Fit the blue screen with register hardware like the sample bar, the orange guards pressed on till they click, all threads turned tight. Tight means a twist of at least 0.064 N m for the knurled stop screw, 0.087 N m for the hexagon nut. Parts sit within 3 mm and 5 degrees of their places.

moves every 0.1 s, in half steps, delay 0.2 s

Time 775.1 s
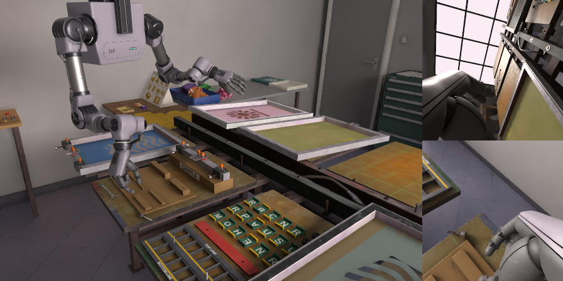C520 R431638510536592517446535424016t515525624i522568626m505544574r489540566l473538559e369595583 L532589668565574518449526582096t515512623i526395624m505394625r484394622l460398603e437577739

R531518447495494536500
R514528475496496518500
R502526496499498508500
R500510500500500502500
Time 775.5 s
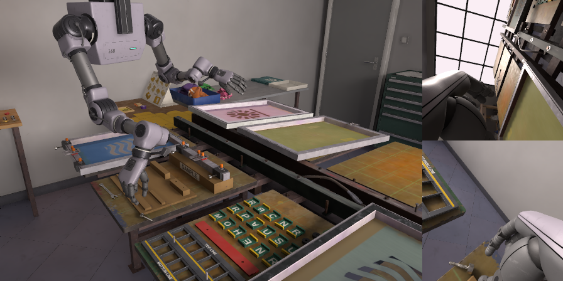C520 R438640495507599513442515420016t515525624i522568626m505544574r489540566l473538559e392585570 L532589668565574518449526582096t515512623i526395624m505394625r484394622l460398603e437577739

hold
hold
hold
hold
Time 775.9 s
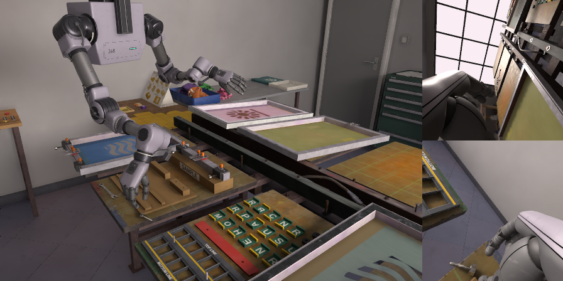C520 R438642495505599513442514420016t515525624i522568626m505544574r489540566l473538559e394584569 L532589668565574518449526582096t515512623i526395624m505394625r484394622l460398603e437577739

R500502500
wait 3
Rt501501500i500498500
Rt501507499i499492498m500500499r500500499
Rt500502500i500498500m500500501r500499500
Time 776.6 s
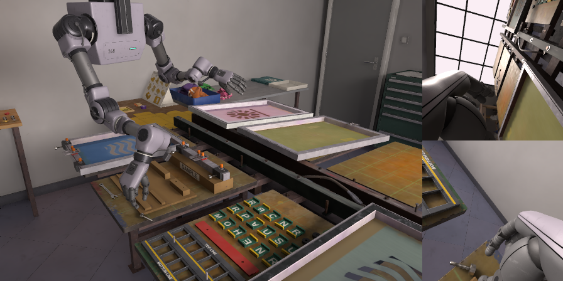C520 R438643495505599513442514420016t515525624i522568626m505544574r489540566l473538559e394584569 L532589668565574518449526582096t515512623i526395624m505394625r484394622l460398603e437577739

Rt500501500
R500510498m500500501r500500501
R498528496500502500500i500501500
R498544496500504500500
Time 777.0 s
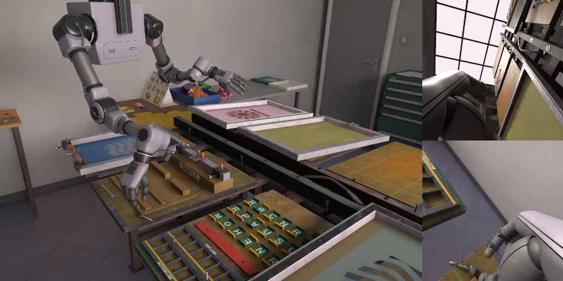C520 R438643495505599513442514420012t515528624i522565626m505544575r489540566l473538559e394584569 L532589668565574518449526582096t515512623i526395624m505394625r484394622l460398603e437577739

R498550498
R500544498
R500534500
R500522500
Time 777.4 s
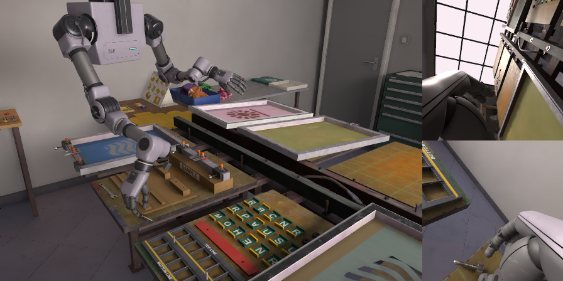C520 R438651494505599513441514421012t515527624i522565626m505544575r489540566l473538559e396583567 L532589668565574518449526582096t515512623i526395624m505394625r484394622l460398603e437577739

hold
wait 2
R498504502
R498506502t501501500
hold
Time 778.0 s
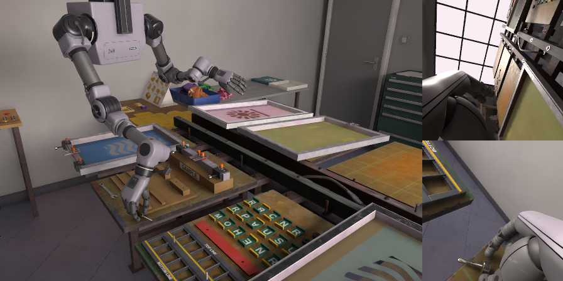C520 R438655494506599513441514420013t515526624i522565626m505544575r489540566l473538559e397582566 L532589668565574518449526582096t515512623i526395624m505394625r484394622l460398603e437577739

hold
Rt501502500
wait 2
Rt501504500i500496500
Rt500505500i499495500
Rt500506500i499495500
Rt501506500i500494500
Rt501507500i499494500
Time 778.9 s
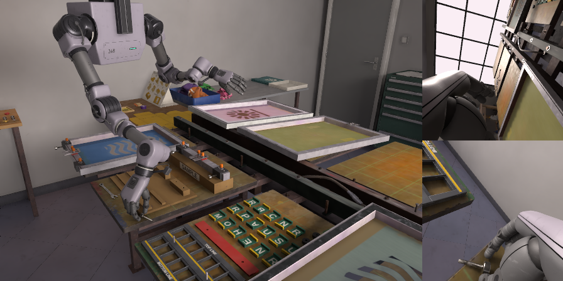C520 R438655494506599513441514421011t514527625i522563626m505544575r489540566l473538559e397582566 L532589668565574518449526582096t515512623i526395624m505394625r484394622l460398603e437577739

Rt501507500i499494500
Rt502504499i500498499
R498508504t502508497i499494497m500500499r500500499
Rt502512496i499491496m500500497r500500497l500500497
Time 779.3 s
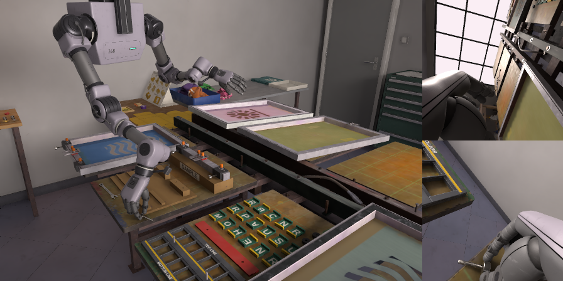C520 R438655493506599513441514421005t513530625i521557626m505544575r489540566l473538559e397582566 L532589668565574518449526582096t515512623i526395624m505394625r484394622l460398603e437577739

hold
Rt503511497m500500497r500500497
Rm500500497r500500497l500500498
Rm500500497r500500497l500500498
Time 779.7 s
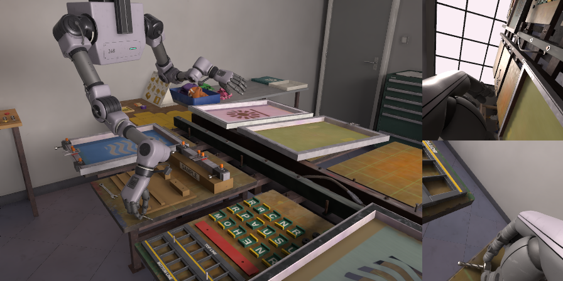C520 R438655494506599513441514421004t513531624i521556625m505544572r489540564l473538557e397582566 L532589668565574518449526582096t515512623i526395624m505394625r484394622l460398603e437577739

hold
Rm500500497r500500497l500501498
R498504502
R498498500
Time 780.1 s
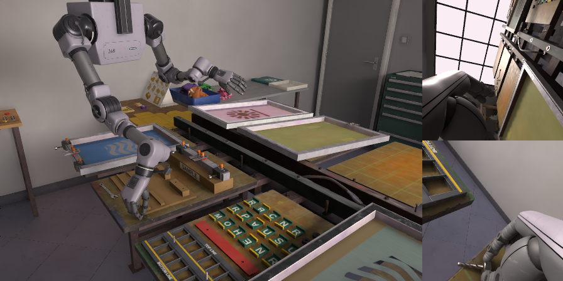C520 R438655494506599513441514421003t513532624i521557625m505544569r489540561l473538555e397582566 L532589668565574518449526582096t515512623i526395624m505394625r484394622l460398603e437577739

R492496495m500500497r500501498l500501498
R483496490
R473498489
R470498495t503510498m500501498r500501499l500501499
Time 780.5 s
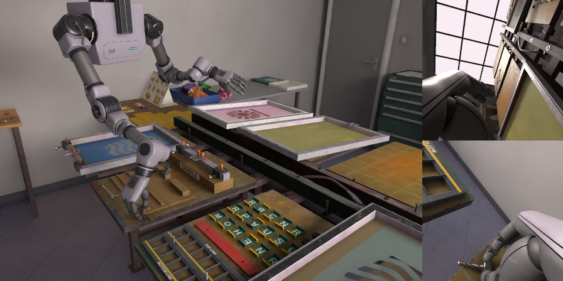C520 R438654493506599513441514421004t513532624i521557626m505544566r488541558l473539553e397582566 L532589669565574518449526582096t515512623i526395624m505394625r484394622l460398603e437577739

R472502499
R482504502
R488504501
Rt502507499i499493498r500501500
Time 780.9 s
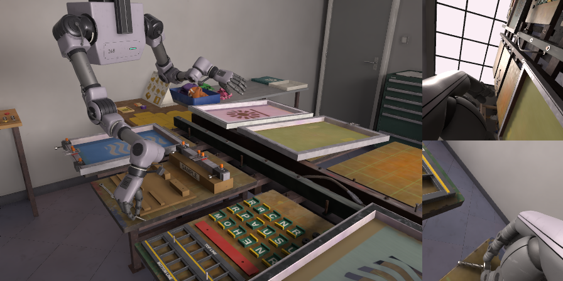C520 R432654492506599513441514421004t514532624i521557626m505545563r488542557l472540551e392584566 L532589668565574518449526582096t515512623i526395624m505394625r484394622l460398603e437577739

Rt502505499i499495499m500500502r500500501l500499501
Rm500499503r500499502l500499502
Rm500499504r500499503l500499503
R500502500t501503499i500497499m500500501r500500501l500500501
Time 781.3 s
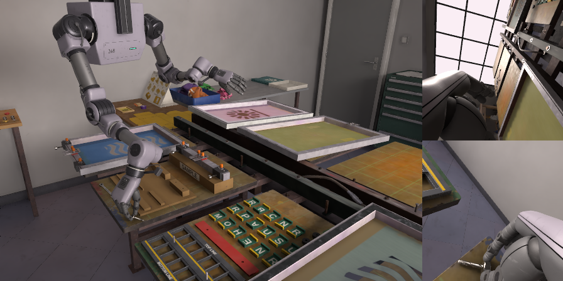C520 R431655492506599513441514421005t514531625i521557626m505545563r488543557l472540551e390585567 L532589668565574518449526582096t515512623i526395624m505394625r484394622l460398603e437577739

Rt499500500i500500499m500501498r500501498l500501498
Rt500499500i500501500m500501497
hold
Rt500499500i500501500
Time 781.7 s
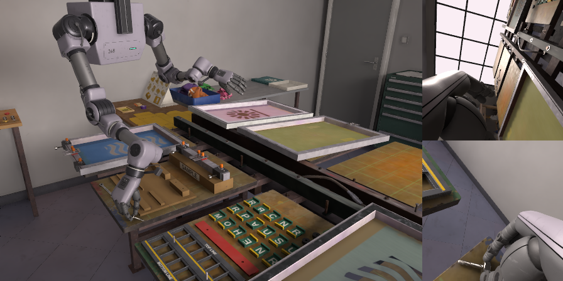C520 R431655492506599513441514420005t514530625i521557626m505544566r488542558l472540553e390585567 L532589668565574518449526582096t515512623i526395624m505394625r484394622l460398603e437577739

Rt500499500i500501500
Rt500495500i500505500r500500501l500500501
Rt501494500i501508500m500499505r500499505l500499504
Rt502496500m500500506
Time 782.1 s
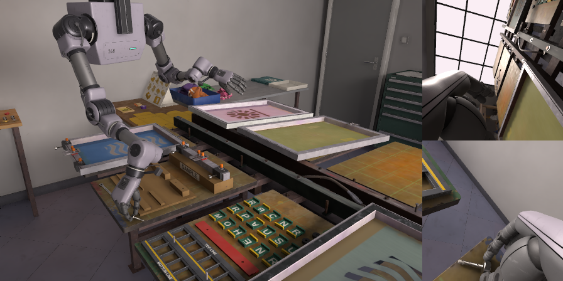C520 R431655492506599513441514421008t513529625i521559626m505545564r488542556l472540551e391585567 L532589668565574518449526582096t515512623i526395624m505394625r484394622l460398603e437577739

Rt501500500m500500506r500499505l500499504
Rm500500506r500499505l500499504
Rr500499504l500499504
Rm500499503r500499503l500499503
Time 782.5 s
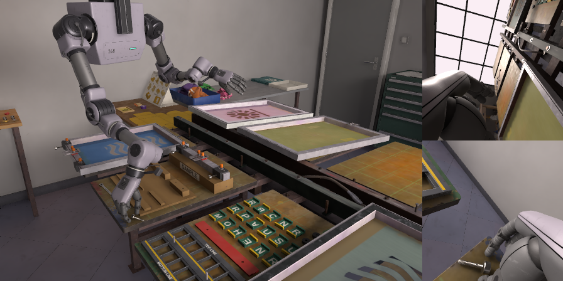C520 R431655492506599513441514421016t515525625i522567626m505545570r489541562l473539555e391585567 L532589668565574518449526582096t515512623i526395624m505394625r484394622l460398603e437577739

Rt500501499l500499502
R500500502498498502500m500500501
R500502504492494503500m500500501
R502504504490492503500
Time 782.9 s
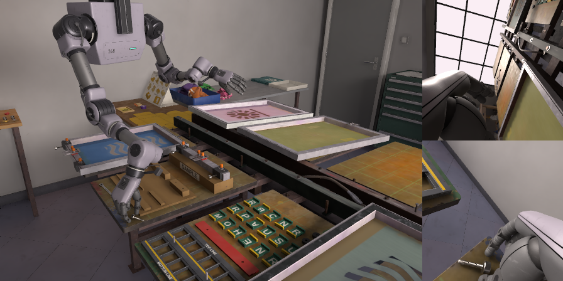C520 R431655492505599513441514420014t515526625i522567626m505544574r489540566l473538559e391585567 L532589668565574518449526582096t515512623i526395624m505394625r484394622l460398603e437577739

R501504506488490503500
R502502504488490505500
R500504504488490505500
R500504502490492503500
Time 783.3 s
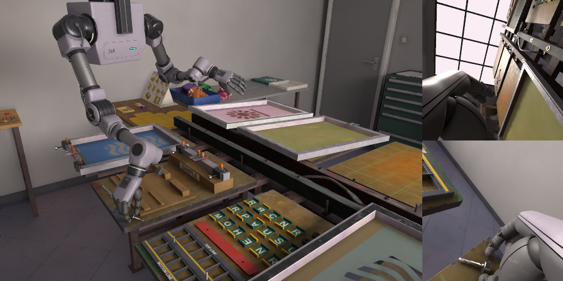C520 R431655493502600506446506416014t515526624i522567626m505544574r489540566l473538560e390586570 L532589668565574518449526582096t515512623i526395624m505394625r484394622l460398603e437577739

hold
hold
hold
Rt500502500i499495499
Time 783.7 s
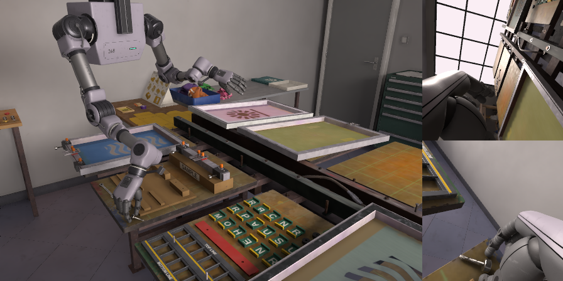C520 R431656493500600500449500414014t515526624i522567626m505544574r489540566l473538560e388588572 L532589668565574518449526582096t515512623i526395624m505394625r484394622l460398603e437577739

Rt500504500i499494499
Ri499494500
Rt500504500i499496500
Rt500503500i499496500
Rt500503500i499495500
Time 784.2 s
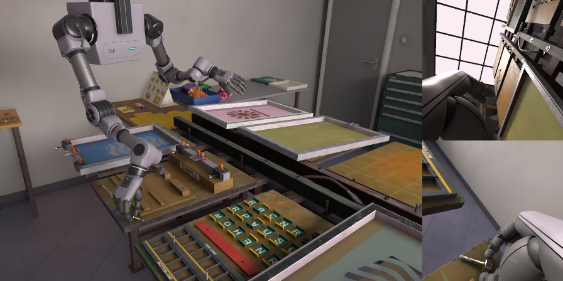C520 R431656493500600500449500414008t515529624i522561625m505544574r489540566l473538560e389588572 L532589668565574518449526582096t515512623i526395624m505394625r484394622l460398603e437577739

Rt501501500i500497499
Rt501505498i500494497m500500498r500500498l500500498
Rt501508498i499492497m500500497r500500497
Rm500500497l500500497
